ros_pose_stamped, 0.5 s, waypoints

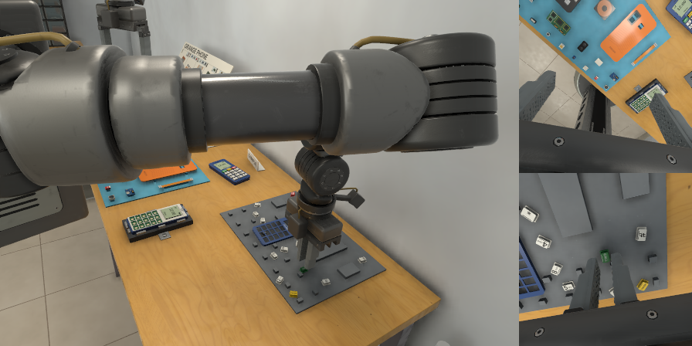R 474 -292 888, 0 0 -100, -17 -99 0, 15. L 381 264 1173, 0 0 -100, 39 -92 0, 110. Base. Camera 48 -606 1384, 58 64 -51, 76 -65 5
right_pose: {position: {x: 0.4742, y: -0.2924, z: 0.8879}, orientation: {x: -0.996, y: 0.086, z: 0.001, w: 0.000}}
right_gripper: {position: 0.0151}
left_pose: {position: {x: 0.3807, y: 0.2642, z: 1.1726}, orientation: {x: -0.980, y: -0.197, z: 0.001, w: 0.001}}
left_gripper: {position: 0.1100}
base: {forward: 0.0000, left: 0.0000, turn_left: 0.000}

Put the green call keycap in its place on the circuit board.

right_pose: {position: {x: 0.4735, y: -0.2923, z: 0.8697}, orientation: {x: -0.996, y: 0.091, z: 0.001, w: 0.000}}
left_pose: {position: {x: 0.3811, y: 0.2641, z: 1.1725}, orientation: {x: -0.980, y: -0.197, z: 0.001, w: 0.001}}
base: {forward: 0.0001, left: 0.0000, turn_left: 0.000}
